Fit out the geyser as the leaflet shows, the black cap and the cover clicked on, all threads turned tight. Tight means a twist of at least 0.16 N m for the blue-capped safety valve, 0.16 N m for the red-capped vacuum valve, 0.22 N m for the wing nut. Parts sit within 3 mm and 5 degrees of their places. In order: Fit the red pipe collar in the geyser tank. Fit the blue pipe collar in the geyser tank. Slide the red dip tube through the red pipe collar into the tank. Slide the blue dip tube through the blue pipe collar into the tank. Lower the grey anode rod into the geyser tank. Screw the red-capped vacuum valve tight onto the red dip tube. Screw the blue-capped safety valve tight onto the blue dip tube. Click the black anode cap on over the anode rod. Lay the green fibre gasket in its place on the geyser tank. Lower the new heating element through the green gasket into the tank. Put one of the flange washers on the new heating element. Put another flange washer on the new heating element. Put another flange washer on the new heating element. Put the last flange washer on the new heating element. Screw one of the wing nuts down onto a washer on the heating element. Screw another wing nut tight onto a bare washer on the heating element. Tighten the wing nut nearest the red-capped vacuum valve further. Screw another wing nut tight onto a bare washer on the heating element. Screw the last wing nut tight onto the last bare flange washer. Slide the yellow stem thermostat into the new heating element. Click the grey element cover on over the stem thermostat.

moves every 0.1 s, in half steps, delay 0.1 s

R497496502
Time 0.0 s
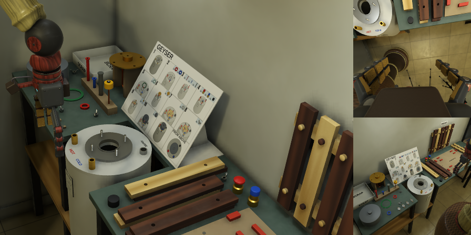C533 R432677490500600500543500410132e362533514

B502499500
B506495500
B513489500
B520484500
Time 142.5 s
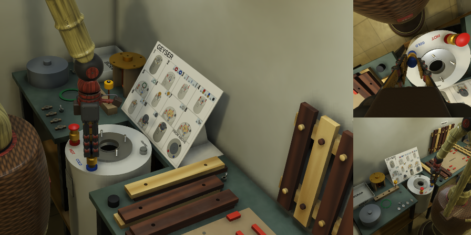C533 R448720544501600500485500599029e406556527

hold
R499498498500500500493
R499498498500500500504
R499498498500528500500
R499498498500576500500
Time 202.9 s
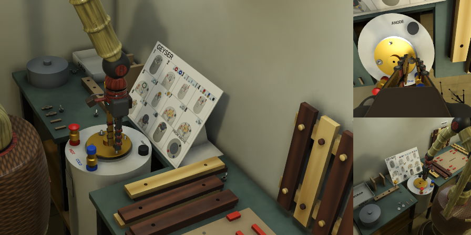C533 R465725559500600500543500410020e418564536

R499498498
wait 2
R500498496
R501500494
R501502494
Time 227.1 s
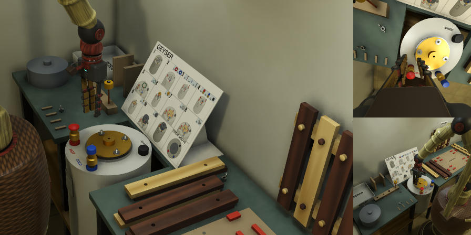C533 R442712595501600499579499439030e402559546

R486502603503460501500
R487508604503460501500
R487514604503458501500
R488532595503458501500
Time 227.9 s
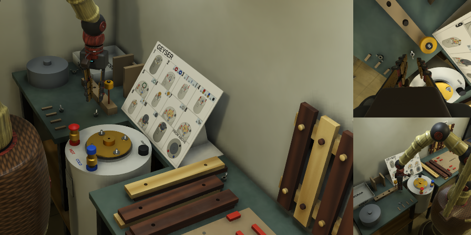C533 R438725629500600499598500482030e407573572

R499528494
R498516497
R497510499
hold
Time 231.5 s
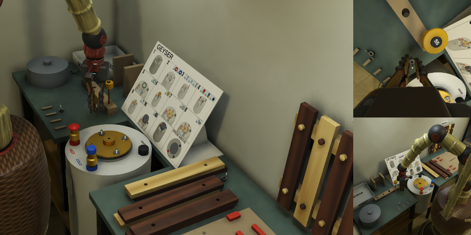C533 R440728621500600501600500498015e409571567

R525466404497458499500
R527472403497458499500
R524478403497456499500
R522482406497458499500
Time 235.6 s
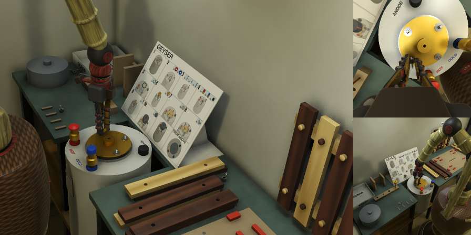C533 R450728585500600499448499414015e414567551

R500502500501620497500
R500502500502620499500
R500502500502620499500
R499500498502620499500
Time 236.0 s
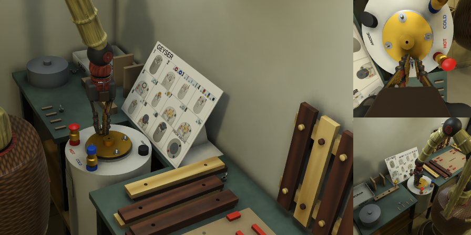C533 R450728585500600500404500473015e414567551

R501500497502620499500
R501500497502614499500
R501500497499574498500
hold
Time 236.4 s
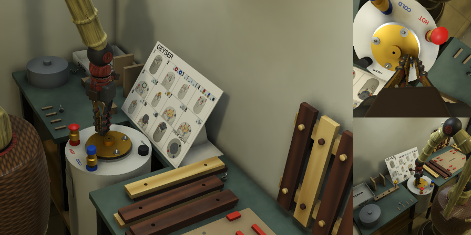C533 R450728585500600500414500551015e414567550

hold
hold
R501500497500500500510
R501500497500500500505
hold
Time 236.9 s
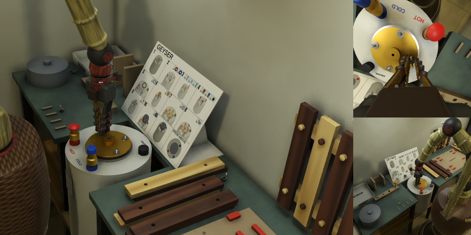C533 R450728585500600499417500555015e414567551

hold
hold
hold
R498490497502500499514
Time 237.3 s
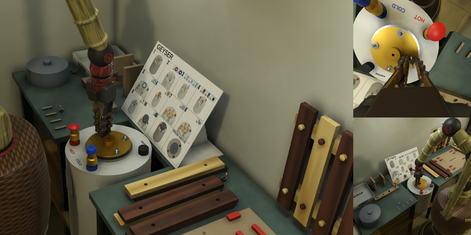C533 R450729585500600499417500556020e414567551

R498482497
R499476498500476500500
R497472499500430500500
R497476499500396500500
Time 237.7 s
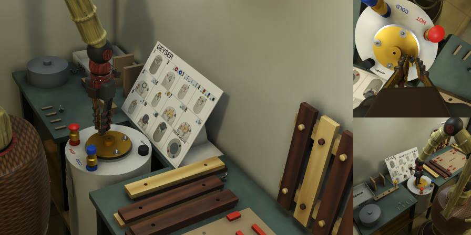C533 R450725585501600500407501536023e411565549

R499482498500384500500
R499488498498382501500
R499494498498382501500
R499498498501384502500
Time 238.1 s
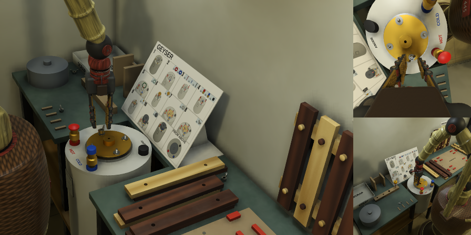C533 R449722585501600499407501463034e410563548

R500498496501384502500
R500496496500382500500
R499496498500382500500
R499496498500384500500
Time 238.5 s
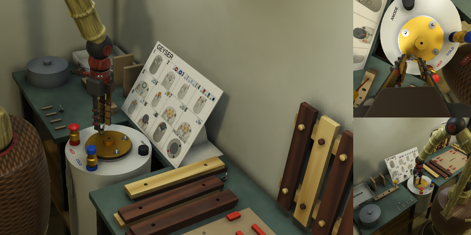C533 R449722585501600500477500403034e410563548

R501498497500384500500
R500498496500382500500
R498498497500382500500
R499496498500384500500
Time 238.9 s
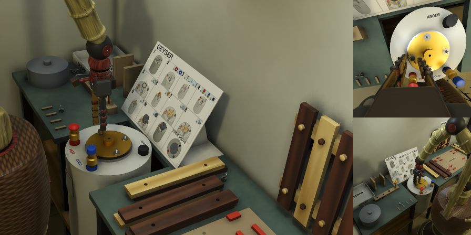C533 R449723585501600500549500413034e410563548

R499496498500384500500
R499498498498382501500
R498498497498382501500
R499496498500382500500
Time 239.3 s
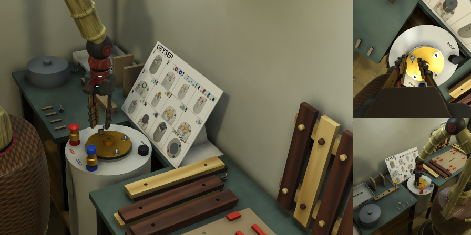C533 R449723585500600500598500479034e411563548

R501496497501384502500
R500496496501384502500
R498498497500382500500
R499498498500382500500
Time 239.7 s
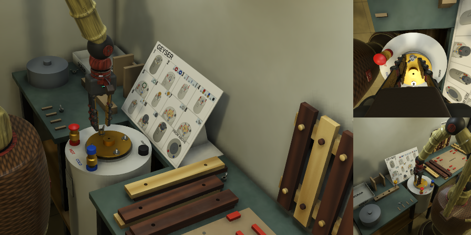C533 R450722585500600500580500560034e411563548

R499498498500384500500
R499494498500384500500
R498492497500382500500
R498498497501408502500
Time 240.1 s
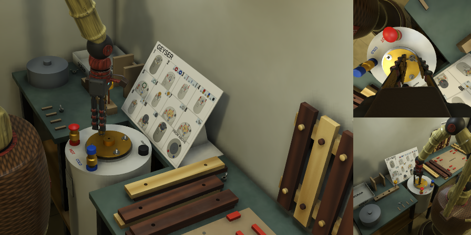C533 R449722585500600499508500600034e411563548

R498514497501454502500
R501520497500488500484
R501518497
R499508498502526499500
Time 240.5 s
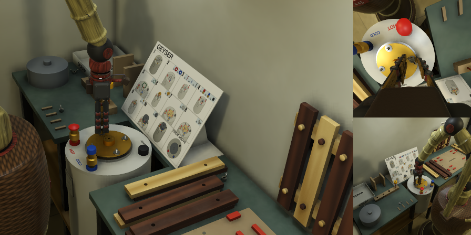C533 R450726585500600499477501597033e413565550

R499502498502570499500
R500498500502604499500
R502496503502618499500
R500496500500620500500
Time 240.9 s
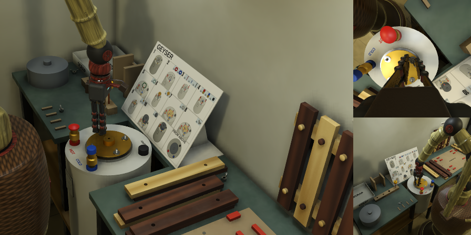C533 R449727585500600500540500592018e413566550

R502496499499618498500
R501496497499616498500
R501496497502618499500
R501496497502618499500
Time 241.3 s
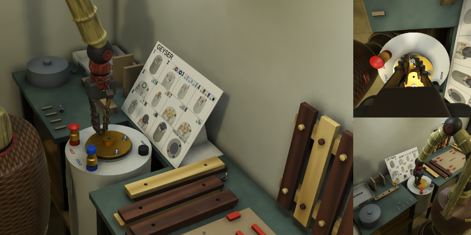C533 R449727585500600500595500531018e413566550

R498496497500618500500
R498496497500618500500
R498496497500618500500
R498496497500616500500
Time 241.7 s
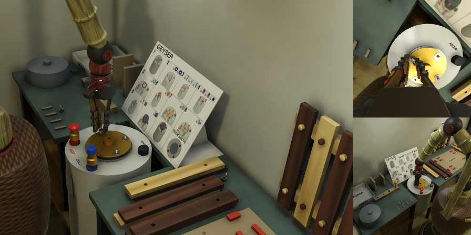C533 R450727585500600500590500457018e413565550

R498496497500616500500
R498498497500618500500
R498498497500618500500
R498498497500618500500
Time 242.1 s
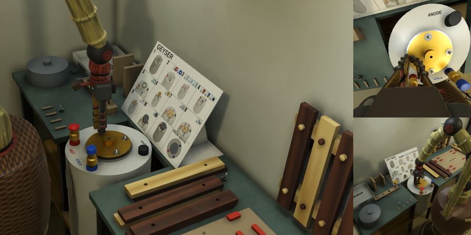C533 R450726585500600500528500404018e413565550

R498498497500618500500
R498498497500618500500
R498498497500618500500
R498498497500618500500
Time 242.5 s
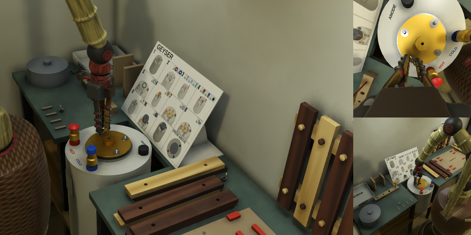C533 R450727585500600500446500416018e413565550

R498498497500618500500
R496498498500616500500
R496496498499616498500
R496496498499618498500
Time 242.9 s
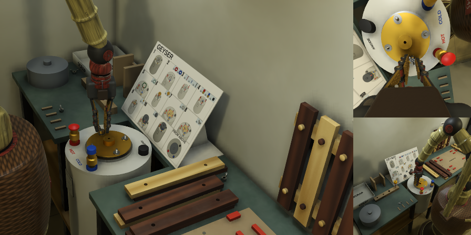C533 R450727585500600500401500485018e413566550

R498496497500618500500
R498498497502592499500
R499498498502548499500
hold
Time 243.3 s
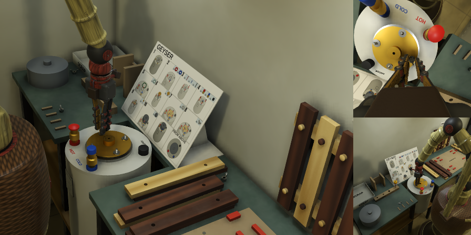C533 R449727585501600500417501556018e413566550

R499496498
hold
R499490498500472500516
R499480498500424500500
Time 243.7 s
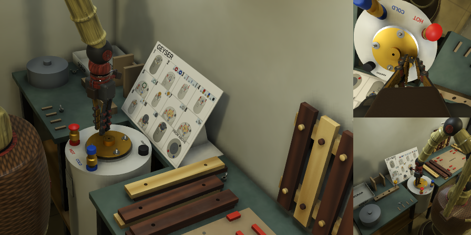C533 R449727585501600500416501555018e413566550

R499476498500390500500
R500482496498378501500
R500490496498378501500
R501494497501378502500
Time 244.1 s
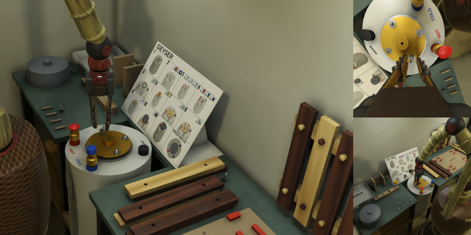C533 R449723585501600499405501470034e411563548

R499496498501376502500
R498496497500376500500
R498498497500376500500
R499498498500376500500
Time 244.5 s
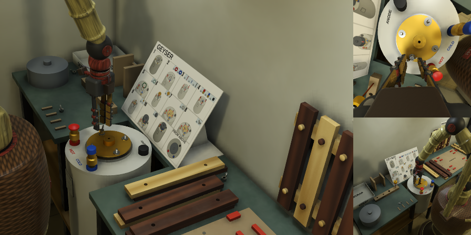C533 R449723585501600500454500411034e411563548

R501498497500376500500
R501496497500378500500
R498496497498378501500
R499496498498376501500
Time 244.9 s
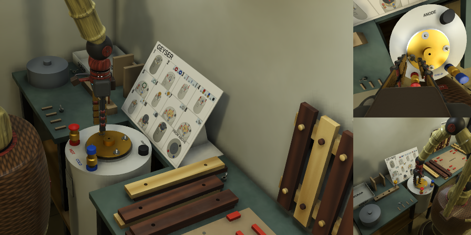C533 R449723585501600500551500414034e411563548

R499498498500376500500
R499498498501376502500
R498496497500378500500
R501496497500378500500
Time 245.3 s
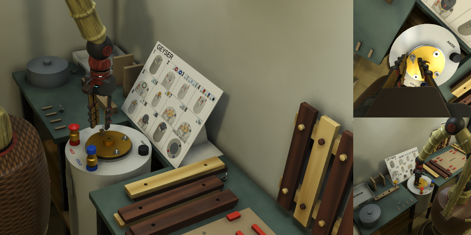C533 R449723585500600500597500475034e411563548

R499498498500376500500
R499498498500376500500
R499496498500376500500
R501496497501376502500
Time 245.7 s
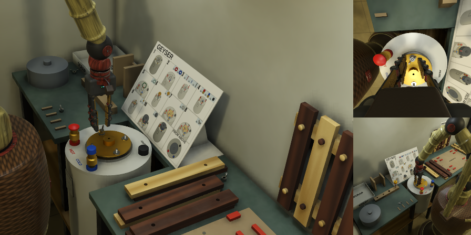C533 R449723585501600500573500569034e411563548

R501496497501378502500
R499498498500378500500
R498496497500376500500
R498492497500376500500
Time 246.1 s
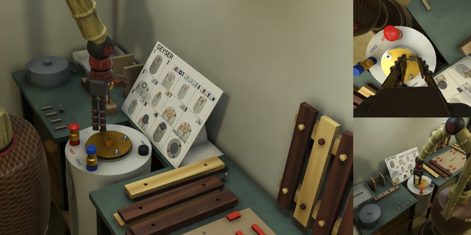C533 R449723585500600500492500600034e411563548

R499498498500404500500
R499512498500452500500
R499520498500486500484
R501518497
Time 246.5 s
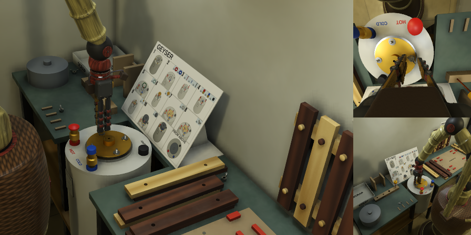C533 R449724585500600499450501587034e412564549

R500510496502528499500
R497502495502576499500
R498498497500610500500
R499498498500622500500
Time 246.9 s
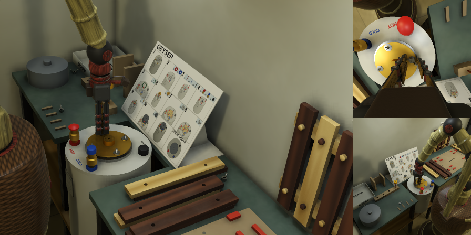C533 R449727585500600500482500598028e413565550

R501496502502624499500
R501496502502624499500
R500496500500624500500
R499496498500624500500
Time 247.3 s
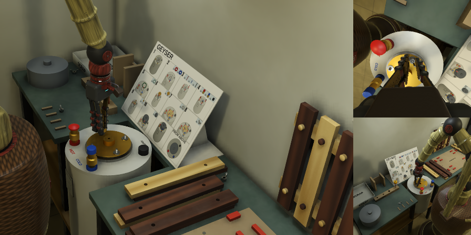C533 R449727585500600500574500567018e413566550

R499496498500622500500
R499496498502622499500
R499496498500624500500
R498496497500624500500
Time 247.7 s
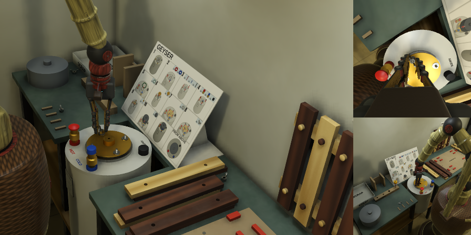C533 R449727585500600500600500496018e413566550

R498496497500624500500
R498496497500624500500
R498496497500624500500
R498496497500624500500
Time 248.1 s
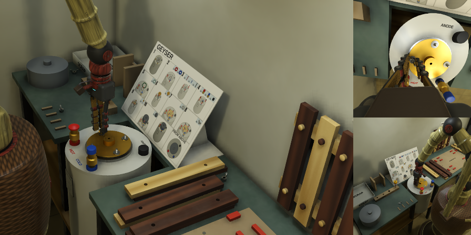C533 R450727585500600500559500419019e413566550

R498496497500624500500
R498496497500624500500
R498498497500624500500
R498498497502624499500
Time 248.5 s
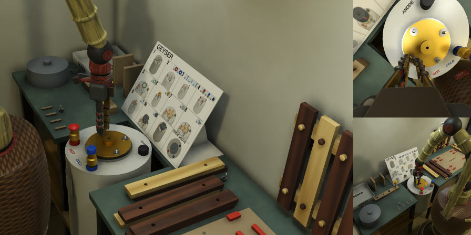C533 R450727585500600500474500404018e413566550

R498498497502622499500
R498498497500622500500
R495498496500624500500
R495498496500624500500
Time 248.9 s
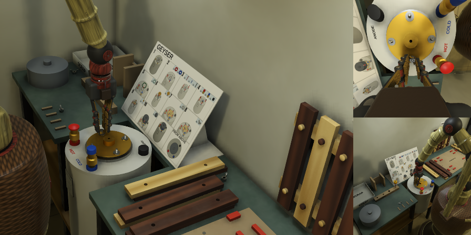C533 R450727585500600500408500460018e413566550

R495498496500624500500
R496498498500624500500
R499498498500596500500
R499496498500550500500
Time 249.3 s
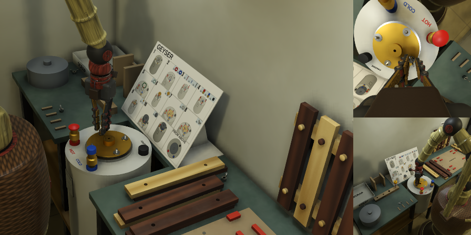C533 R449727585500600500411500545018e413566550

hold
R499496498
hold
R499492498500472500516
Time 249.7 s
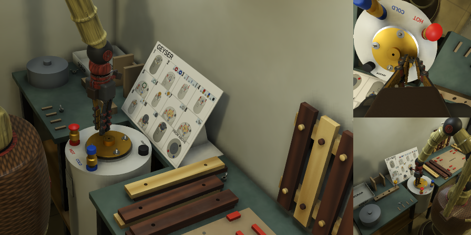C533 R449727585500600500417500556018e413566550

R499482498500426500500
R499476498500390500500
R500480496501378502500
R500488496501376502500
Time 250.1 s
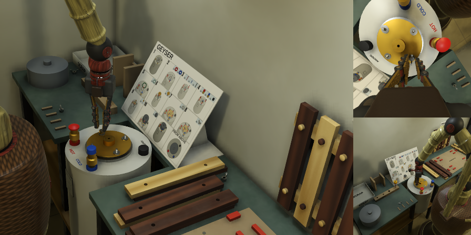C533 R449723585501600500400501491023e411564549

R501494497500376500500
R499496498500376500500
R499498498500376500500
R499498498500378500500
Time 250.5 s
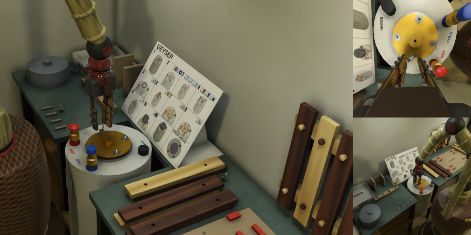C533 R449723585501600500445501417034e411563548

R498498497500378500500
R498496497498376501500
R501496497498376501500
R501496497500376500500
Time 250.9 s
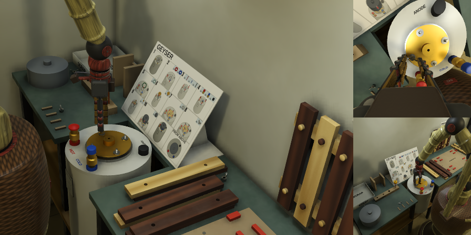C533 R449723585501600500520500402034e411563548

R499498498501378502500
R499498498501378502500
R499496498500376500500
R499496498500376500500
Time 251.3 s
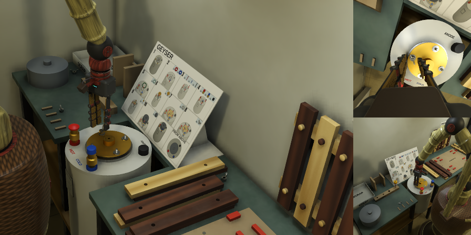C533 R449723585500600500589500454034e411563548

R498496497500376500500
R501498497500378500500
R501498497500378500500
R499498498500376500500
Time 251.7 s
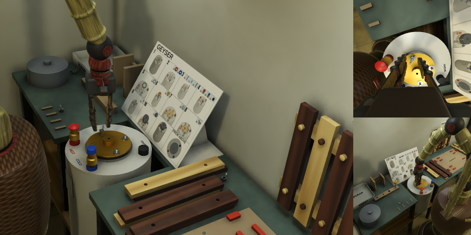C533 R450723585500600500586500550034e411563549

R499496498501376502500
R498496497501376502500
R501496497500378500500
R498496497500376500500
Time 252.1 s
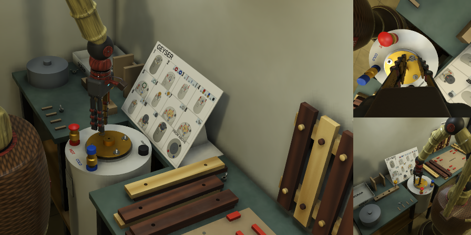C533 R449723585500600500525500597034e412563549

R499492498500376500500
R499498498500404500500
R499512498500452500500
R498522497501486502484
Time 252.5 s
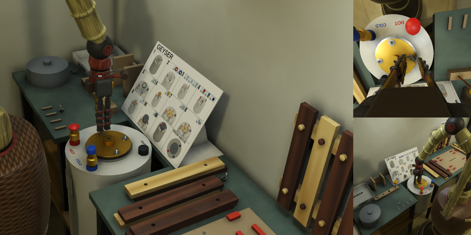C533 R449723585500600499452501588034e411563549

R501518497
R500508496502528499500
R498502497501576497500
R496498498499610498500
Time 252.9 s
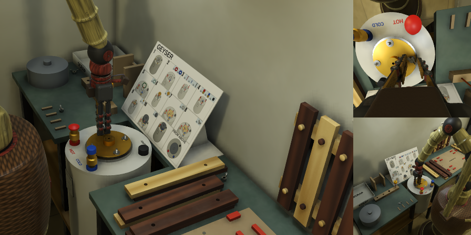C533 R450727585500600500472500596027e414565550

R498498501500622500500
R502498503502624499500
R502498499502624499500
R501496497502624499500
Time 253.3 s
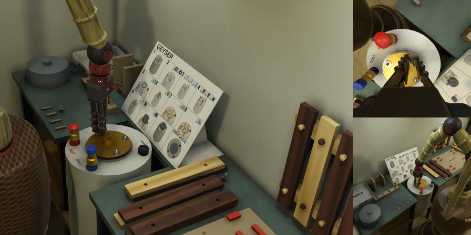C533 R449727585500600500547500588018e414566551

R501496497500626500500
R499496498500626500500
R499496498499624498500
R499496498499622498500
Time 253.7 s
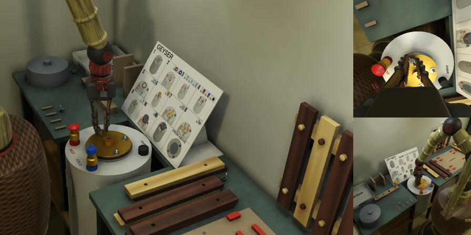C533 R449727585500600500598500518019e414566551

R498496497502622499500
R498496497502624499500
R498496497500624500500
R498496497500624500500
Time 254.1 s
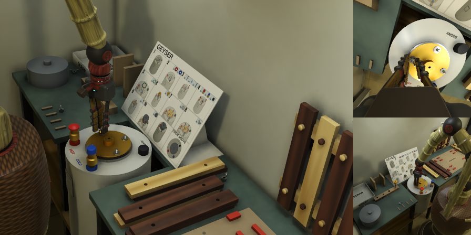C533 R450727585501600500575499434019e413566550

R498496497500624500500
R498496497502624499500
R498496497502624499500
R498496497502624499500
